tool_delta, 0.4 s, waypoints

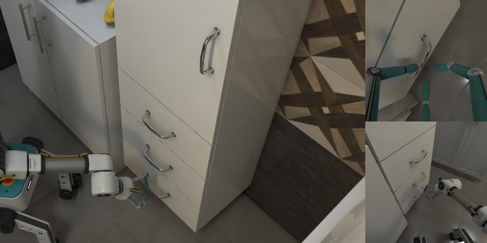R -62 1557 906, 41 82 40, -59 58 -57, 36, tips 0 -25 199, 21 12 198, -21 12 198. Camera 1680, 5 78 63, 100 -6 0

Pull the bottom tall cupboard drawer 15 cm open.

R498494561499501501504t500499501i502501502m498501502
